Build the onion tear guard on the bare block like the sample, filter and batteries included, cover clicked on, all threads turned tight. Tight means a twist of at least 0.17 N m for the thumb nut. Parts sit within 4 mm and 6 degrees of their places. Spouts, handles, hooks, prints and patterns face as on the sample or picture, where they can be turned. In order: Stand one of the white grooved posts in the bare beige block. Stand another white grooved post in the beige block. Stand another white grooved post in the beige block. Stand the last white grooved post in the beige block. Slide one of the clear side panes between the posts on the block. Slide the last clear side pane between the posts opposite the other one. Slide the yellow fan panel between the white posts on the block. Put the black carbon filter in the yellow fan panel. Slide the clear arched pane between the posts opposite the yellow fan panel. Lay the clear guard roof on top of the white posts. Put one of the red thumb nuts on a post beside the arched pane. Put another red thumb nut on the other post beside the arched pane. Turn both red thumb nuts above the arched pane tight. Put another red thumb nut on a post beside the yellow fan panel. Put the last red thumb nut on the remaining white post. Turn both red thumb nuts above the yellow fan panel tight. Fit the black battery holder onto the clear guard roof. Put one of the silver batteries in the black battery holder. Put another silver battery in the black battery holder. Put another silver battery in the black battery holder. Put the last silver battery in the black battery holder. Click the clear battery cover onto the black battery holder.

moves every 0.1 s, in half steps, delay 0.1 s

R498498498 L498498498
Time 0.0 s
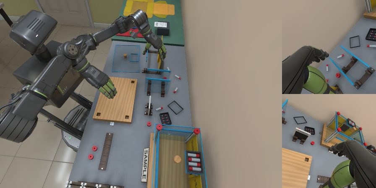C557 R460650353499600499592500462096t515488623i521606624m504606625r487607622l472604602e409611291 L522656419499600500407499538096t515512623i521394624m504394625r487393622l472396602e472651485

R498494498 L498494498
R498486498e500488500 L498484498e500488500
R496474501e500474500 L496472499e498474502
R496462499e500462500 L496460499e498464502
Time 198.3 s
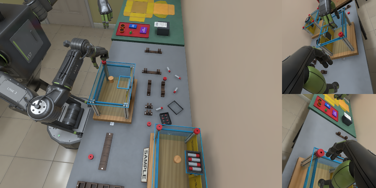C557 R445661403504600497534501594057t515511624i524583625m507583625r490540566l478539559e413631314 L444646481503600491466509593044t516482624i524424625m507424625r490460566l479461560e370614537

R492506387500492502500
R491506389500492502500e437498427
R491506389500492502500e432496430
R489506389500492500500e433498441
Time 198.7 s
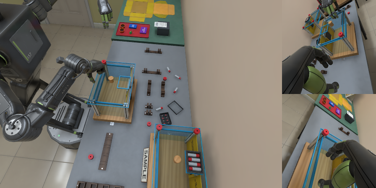C557 R443662379502600498529501596057t515511624i524583625m507583625r490540566l478539559e400632296 L444646481503600491466509593044t516482624i524424625m507424625r490460566l479461560e370614537

R490508387500492500500e432496446
R492506385500492502500
R492506387500492502500
R492506387500492502500
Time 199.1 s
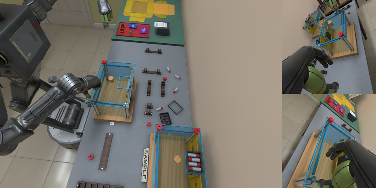C557 R442664355501600499523501597057t515511624i524583625m507583625r490540566l478539559e384631284 L444646481503600491466509593044t516482624i524424625m507424625r490460566l479461560e370614537

R492506387500492500500
R491506389500492500500
R491506389498492502500
R491506389498492502500
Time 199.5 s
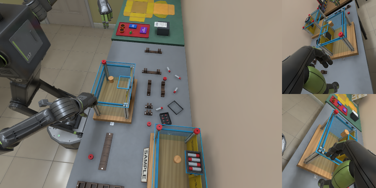C557 R440665331501600500517500598057t515511624i524583625m507583625r490540566l478539559e372629277 L444646481503600491466509593044t516482624i524424625m507424625r490460566l479461560e370614537

R492510387500492500500
R491518391500490500500e479492493
R491532395498490502500e490496496
R493548406498490502500e502504500
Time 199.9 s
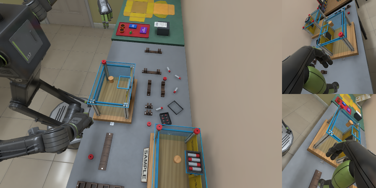C557 R438669307501600500511500599057t515511624i524583625m507583625r490540566l478539559e366628275 L444646481503600491466509593044t516482624i524424625m507424625r490460566l479461560e370614537

R494572422500490502500
R495588441500490500500
R496600463498492500500
R497604481498492500500
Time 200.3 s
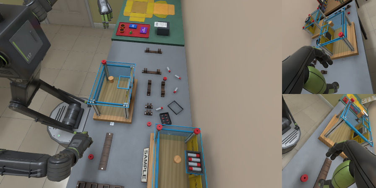C557 R437685292499600501504499600057t515511624i524583625m507583625r490540566l478539559e367631276 L444646481503600491466509593044t516482624i524424625m507424625r490460566l479461560e370615537

R497602493498492500500
R498592500498494500500
R498568500498496500500
R498544500
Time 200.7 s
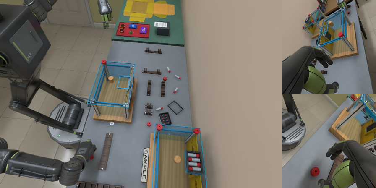C557 R437706290499600500499500600057t515511624i524583625m507583625r490540566l478539559e371639279 L444646481503600491466509593044t516482624i524424625m507424625r490460566l479461560e370615537

R498520500500498500500
hold
hold
hold
hold
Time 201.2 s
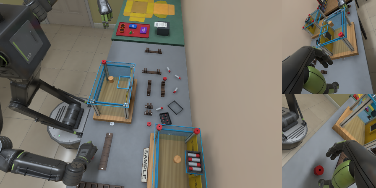C557 R437710290499600500497500600057t515511624i524583625m507583625r490540566l478539559e373642281 L444646481503600491466509593044t516482624i524424625m507424625r490460566l479461560e370615537

R500498502
hold
R500498502
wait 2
R498508502t500507500i500495500m500495500
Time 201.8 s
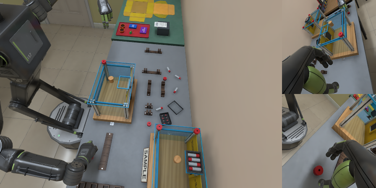C557 R437710290499600500497500600057t515511624i524583625m507583625r490540566l478539559e373642281 L444646481503600491466509593044t516482624i524424625m507424625r490460566l479461560e370615537

R498522502
R498534502i500495500m500495500
R500538502t500504500i500495500m500495500
R500534502t500503500i500495500m500495500
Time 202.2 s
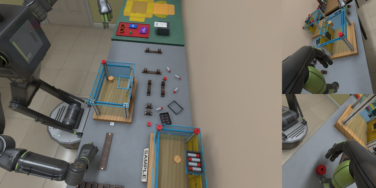C557 R437716291499600500498500600045t515517624i524577625m506578625r490540566l478539559e374644282 L444646481503600491466509593044t516482624i524424625m507424625r490460566l479461560e370615537

R498526502t500503500i500495500m500495500
R498516502t500503500i500496500m500495500e507502505
R498508500t500503500i500496500m500495500
Rt500503500i500496500m500495500
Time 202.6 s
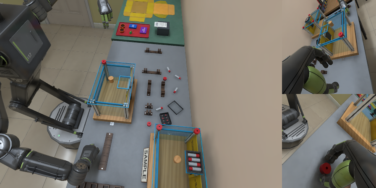C557 R437721291499600500497500600035t515521624i524571625m506571625r490540566l478539559e376646284 L444646481503600491466509593044t516482624i524424625m507424625r490460566l479461560e370615537

R498500500t500503500i500496500m500495500
Rt500504500i500496500m500495500
Rt500504500i500496500m500495500
Rt500499500i500496500m500495500
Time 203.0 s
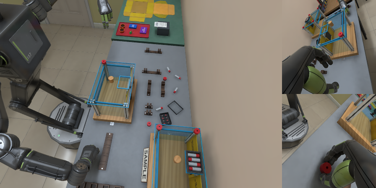C557 R437721291499600500497500600027t515524624i524566625m506565625r490540566l478539559e376646284 L444646481503600491466509593044t516482624i524424625m507424625r490460566l479461560e370615537

Ri500496500m500495500
Ri500496500m500495500
Ri500496500m500495500
Ri500495500m500501500
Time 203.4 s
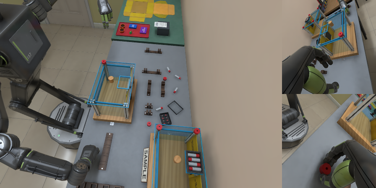C557 R437721291499600500497500600024t515522624i524561625m506560626r490540566l478539559e376646284 L444646481503600491466509593044t516482624i524424625m507424625r490460566l479461560e370615537

Ri500495500m500501500
Rt500503500i499500500m500498500
Rt500509499i499498499m500495499r500500499l501500499
Rt501515497i499495498m499493497r500500497l501500497
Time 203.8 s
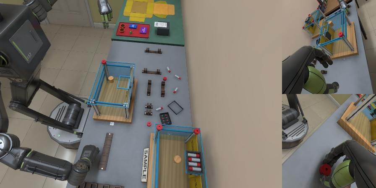C557 R437721291499600500497500600023t515521624i524559626m507559626r490540566l478539559e376646284 L444646481503600491466509593044t516482624i524424625m507424625r490460566l479461560e370615537

Rt501517496i499493497m499493496
Rt501515497m499493497r500500497l501500497
Rt501516496i498492497m500492497r500500497l500500498
Rt501516497i498492498l500500498
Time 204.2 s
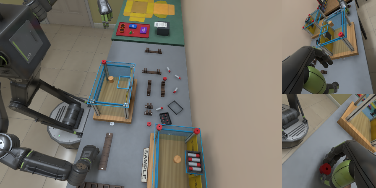C557 R437722291499600500497500600020t515524624i524559625m506558625r490540562l479539556e376646284 L444646481503600491466509593044t516482624i524424625m507424625r490460566l479461560e370615537

Rr500500497l500500498
hold
R498496500r500501497l500501498
R498476500500502500500
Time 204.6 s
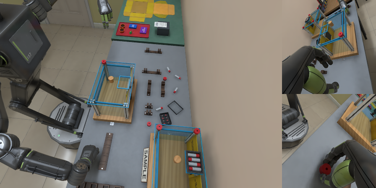C557 R437721291499600500497500600020t515524625i524559625m506558625r490540559l479540554e376646284 L444646481503600491466509593044t516482624i524424625m507424625r490460566l479461560e370615537

R500448502500504500500
R499418508500514498500r499501499l500501498
R499398516500522500500
R499392532502528500500
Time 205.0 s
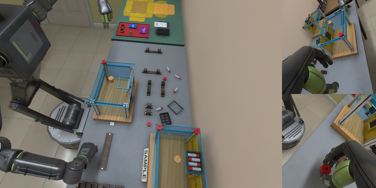C557 R438712291499600500502500600020t515524625i524559626m506558625r490541557l478541552e372642280 L444646481503600491466509593044t516482624i524424625m507424625r490460566l479461560e370615537

R501396547502530500500r500501499
R500406563500532500500e461456480
R502418575500534500500e470460485
R500430587502532500500
